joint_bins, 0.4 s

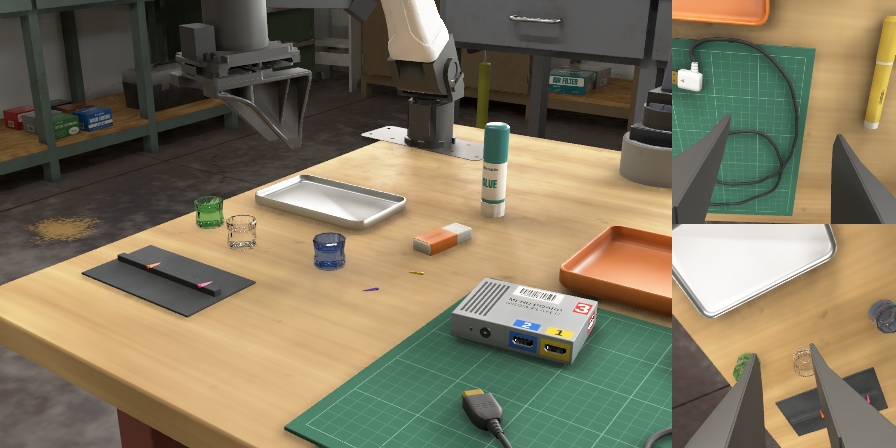R joints 10 30 72 79 90 20, 410 -221 99, -2 0 -100, 18 98 0, 37. L joints 1 27 74 81 91 -1, 400 295 112, -3 1 -100, 5 100 1, 75. Camera 934 341 302, -68 -64 -36, -68 73 -1

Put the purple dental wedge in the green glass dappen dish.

160 163 87 128 127 203 65 128 128 128 128 128 128 255
